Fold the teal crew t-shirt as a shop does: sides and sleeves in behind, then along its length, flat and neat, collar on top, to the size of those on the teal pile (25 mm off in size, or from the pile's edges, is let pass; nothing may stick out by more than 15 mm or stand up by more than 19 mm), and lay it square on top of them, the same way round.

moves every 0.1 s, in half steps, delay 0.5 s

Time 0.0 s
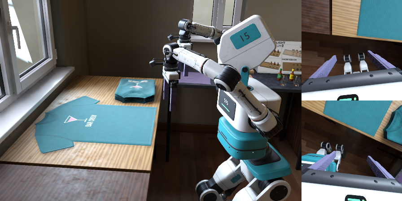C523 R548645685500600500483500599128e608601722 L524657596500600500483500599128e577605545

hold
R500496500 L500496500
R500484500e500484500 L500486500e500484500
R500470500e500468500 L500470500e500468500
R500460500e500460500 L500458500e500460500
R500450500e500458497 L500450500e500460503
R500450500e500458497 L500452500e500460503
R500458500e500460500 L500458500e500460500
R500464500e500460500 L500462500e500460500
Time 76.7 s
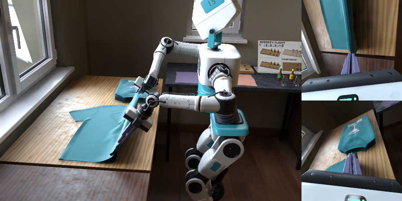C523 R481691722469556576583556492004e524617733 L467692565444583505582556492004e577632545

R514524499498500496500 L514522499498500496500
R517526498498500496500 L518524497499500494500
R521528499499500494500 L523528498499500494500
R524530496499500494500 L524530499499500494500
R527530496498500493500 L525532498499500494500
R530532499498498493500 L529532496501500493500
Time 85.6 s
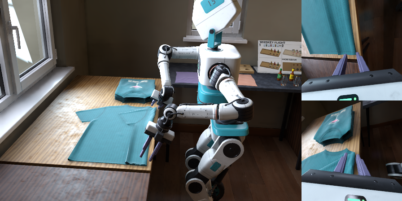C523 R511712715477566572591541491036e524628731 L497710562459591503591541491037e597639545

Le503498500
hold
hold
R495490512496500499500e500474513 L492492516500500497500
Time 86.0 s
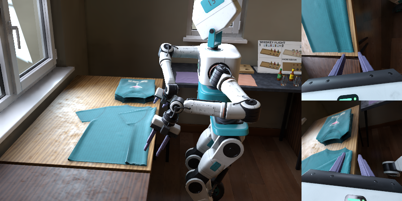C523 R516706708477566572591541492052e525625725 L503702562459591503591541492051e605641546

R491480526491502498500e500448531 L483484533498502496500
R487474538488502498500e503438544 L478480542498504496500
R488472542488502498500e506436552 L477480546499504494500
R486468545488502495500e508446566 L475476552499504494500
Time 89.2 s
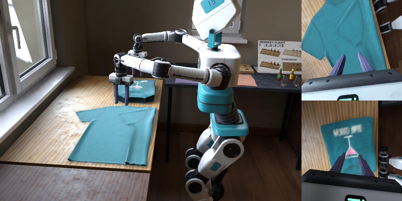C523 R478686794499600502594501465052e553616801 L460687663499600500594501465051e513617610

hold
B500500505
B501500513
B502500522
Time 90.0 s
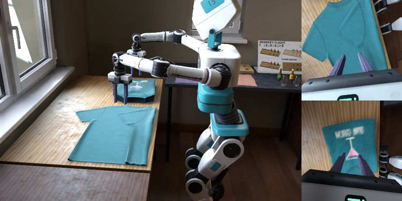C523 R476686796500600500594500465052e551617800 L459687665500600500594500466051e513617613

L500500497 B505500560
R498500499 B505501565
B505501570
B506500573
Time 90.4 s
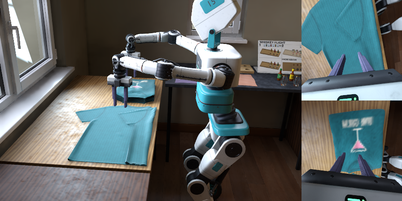C523 R464686784500600500596500474052e539617794 L460686652500600500597500474051e518617605

R498500499 B506500576
R498502499500498500500 L500502500 B506500578
R501500498 B506501579
B506501579
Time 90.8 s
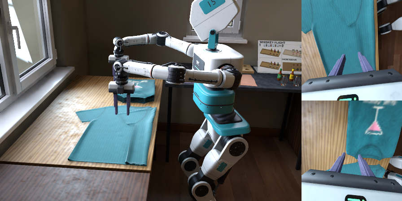C523 R446687756500600500600500492052e517617780 L465686625500600500600500492051e532617590

B506500577
B506500575
B506500572
B505501568
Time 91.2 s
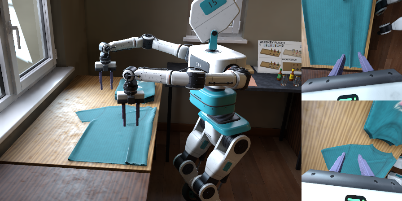C523 R430687715500600500599500516052e493617755 L480687593500600500599500516051e553617574

B505501562
B505500556
R499500502 L499500502 B504500550
R497500503 B503500543
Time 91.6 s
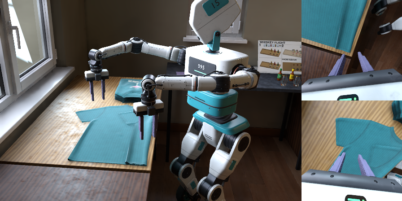C523 R424687672500600500592500540052e476617726 L502687565500600500592500539051e577618564

B502500535
L499498502 B502500526
B502500517
R499500504500502500500 L497500500 B501500509
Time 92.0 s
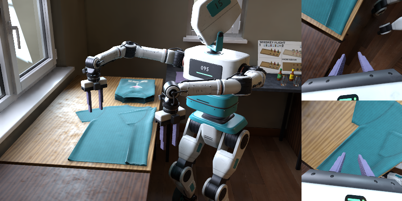C523 R427686636500600500582500557052e467617699 L524687546500600500582500557051e598618561

B504500502
B514500500
R500502497 B529500500
B542500501
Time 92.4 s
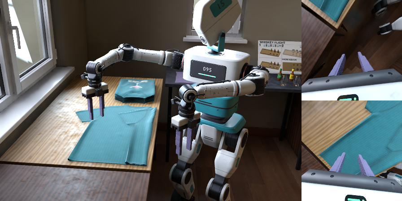C523 R432686616500600500575500566052e465617684 L539687538500600500575500566051e610618561

B551500501
R498502499 B556500501
B558500501
B556500501
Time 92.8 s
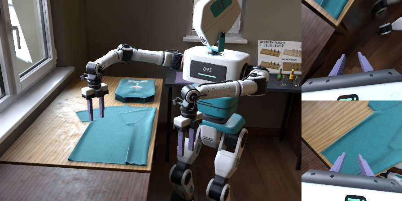C523 R432686612500600500575500566052e463617680 L539686536500600500574500567051e610618559

B550500500
L500498503 B541500500
B529500501
B515500501
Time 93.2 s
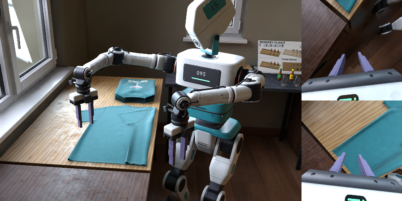C523 R420686593500600500575500566052e451617661 L527687517500600500574500567051e599618541

B503500497
B500500489
B502500479
R497502500 B504500468
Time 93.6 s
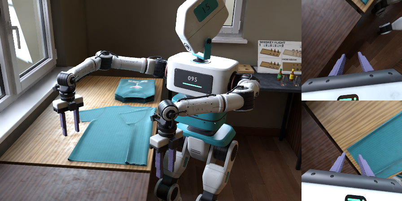C523 R407687574500600500575500567052e439617642 L515687498500600500574500567051e586618522

L497502500 B506500457
B507500448
R500500503 L499500502500502500500 B508499441
B509499435
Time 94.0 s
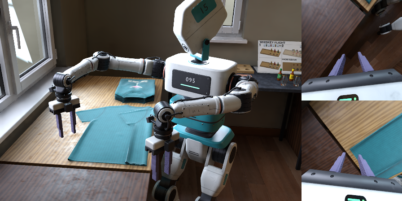C523 R405686573500600500575500566052e437617640 L511686496500600500575500566051e583618518

R499500502 L497500500 B510500429
B510500426
B510499424
B509499424
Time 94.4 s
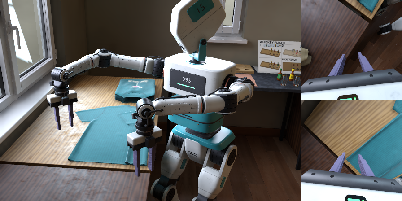C523 R397686593500600500583500555052e438617656 L493686502500600500583500556051e567618516

B509499426
R502500501 B509499429
B509500433
R500500500 B508500440
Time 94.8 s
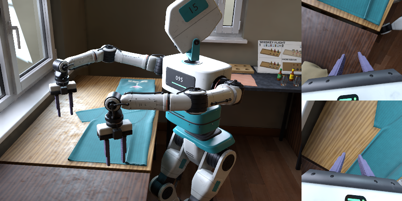C523 R389686628500600500593500536052e443617681 L463687519500600501593500536051e538618516

B507500448
L501500498 B505499457
R500500497 B504500466
B503500477
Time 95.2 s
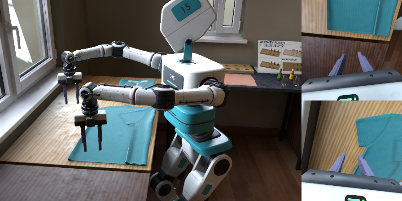C523 R390686666500600500599500514052e454617705 L437687543500600500599500513051e509618523

L500500497 B502500488
R498500496 L501500496
hold
hold
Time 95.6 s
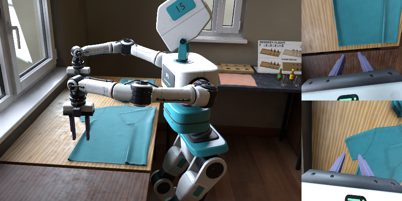C523 R396686693500600500600500497052e466617721 L422687564500600500600500497051e490618532

L500500500500498500500
hold
L500500500
hold
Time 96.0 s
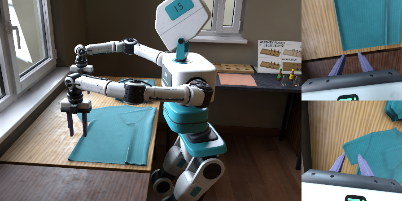C523 R398687700500600500600500492052e469617724 L418687570500600500600500492051e485618535

hold
R495508503 L494508501
R489518504 L487518503
R486524504 L486524504
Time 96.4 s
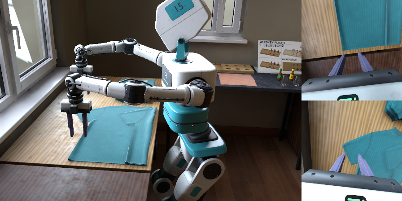C523 R398686699500600500600500492052e469617724 L419687569500600500600500493051e485618534

R485526506 L485526503
R484530507 L482530503
R482534506 L482534506
R482538506 L483538504
R484538507 L482538503499502502500
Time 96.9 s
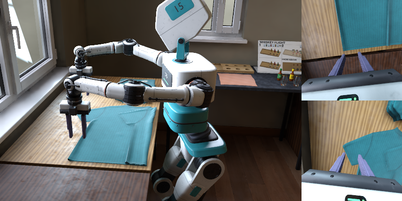C523 R397689700500600500600500493052e468618723 L417689570500600500600500493051e484619536

R485540506 L485540503
R488542505500502500500 L487540503
R491542505 L489540501
R491540505 L490540502
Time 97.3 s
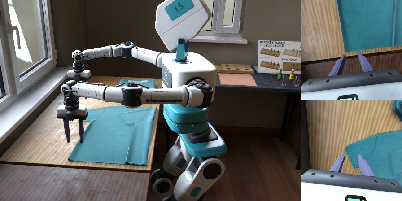C523 R393696701500600500600500492052e466622720 L413696571501600500600499493051e482624540

R492538504 L493538502
R493536502 L496538502500502500500
R494534501 L496534502
R496532502 L496532502
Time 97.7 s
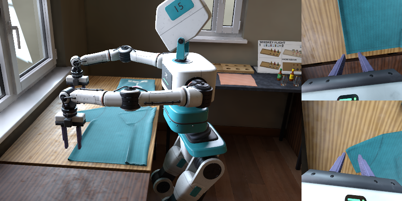C523 R390705703501600500600499492052e463627716 L410705571500600500600500492051e480629545

R497528503 L497528500
R497522500 L500522500
R500512500 L500512500
hold
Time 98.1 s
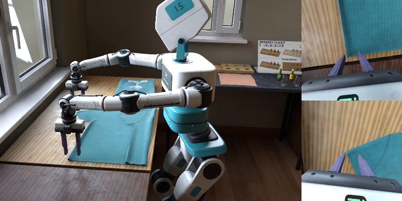C523 R388714703501600500600499492052e462632712 L409714571501600500600499491051e479635549

R500500500
hold
hold
hold
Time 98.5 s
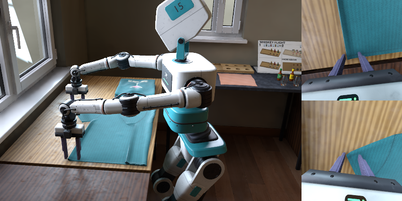C523 R388720704501600500600499492052e461636710 L408719572500600500600500491051e479639552

hold
R500504500 L500502500
R500506500 L500504500
R500506500 L500504500
R500506500 L500504500
R500508500
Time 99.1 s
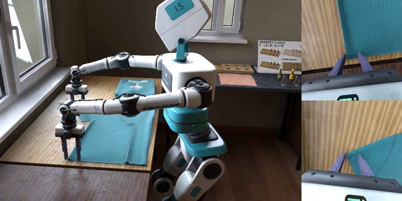C523 R388720704500600500600500492052e461636710 L408720572500600500600500491051e479639552

R500508500 L499502502
L499504502
R500508500500500500496 L500506500500500500496
hold
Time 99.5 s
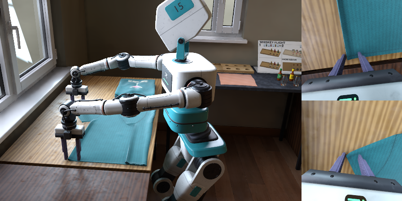C523 R388721704500600500600500492052e461636710 L408720571500600500600500491051e479639552

L500506500
hold
L497508500
hold
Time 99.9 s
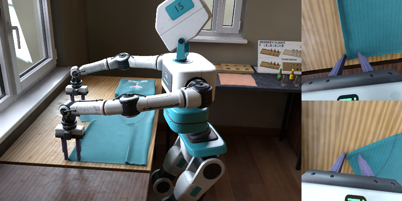C523 R388721704501600500600499492052e461637709 L408721572500600500600500491051e479640553

hold
hold
hold
hold
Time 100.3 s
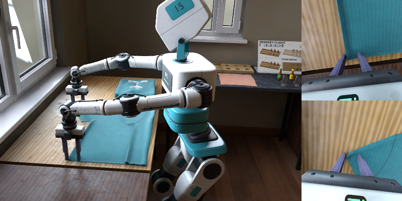C523 R388721704501600500600499491048e460637709 L408721572500600500600500491048e479640552

hold
hold
hold
hold
R500510500
hold
R499508502
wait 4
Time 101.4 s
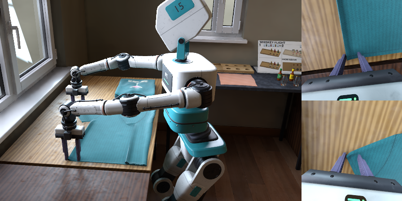C523 R388721704501600500600499491047e461637709 L408721572501600500600499491048e479640553

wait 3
R500510500
hold
hold
R499508502
L497510500
hold
L499508502
R500510500
L497508500
hold
R497508500
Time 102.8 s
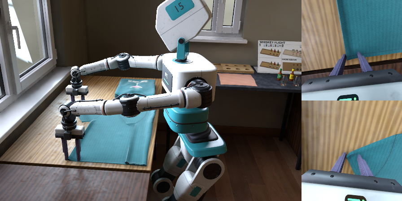C523 R388721704501600500600499491048e461637709 L408721572501600500600499491048e479640553

hold
R500508500502500501497
R500510500502500501509
R499510502499500502490
hold
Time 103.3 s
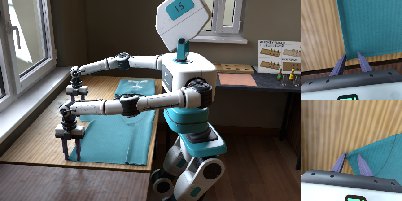C523 R388721704501600500600499491047e461637709 L408721572501600500600499491048e479640553

R499508502500500500497 L500508500502500501495
R503508500
R503510500502500501490 L503508500500500500491
R503510500 L506508499
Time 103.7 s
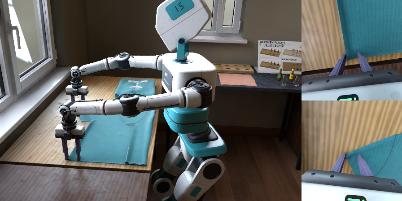C523 R388721704500600500600500491048e461637710 L408721572501600500600499491048e479640553

R507508501 L504508498500500503494
R507510501500500500492 L504508498
R506510502500500500490 L504508498500500500496
R504508501500500500496 L506508499
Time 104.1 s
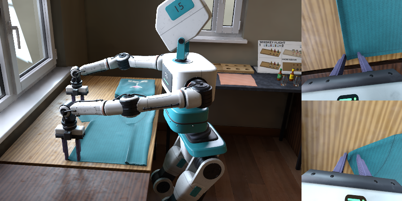C523 R389721703501600500600499491037e461637710 L408721572500600500600500491047e479640552

R504508501500500500493 L506510499500500500496
R504508501 L506508499
R504508501500500500496 L506508499501500498496
R507508501 L507510498
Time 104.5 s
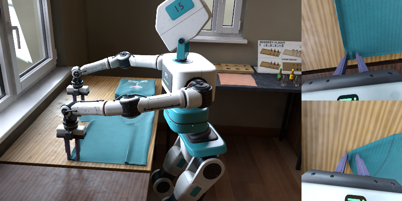C523 R390721703500600500600500491034e462636713 L410721571499600500600501491033e480639549

R506508502500500500496 L506510499500500500495
R507508501 L507510498
R504508501501500498496 L506510499498500499496
R506510499 L508510499
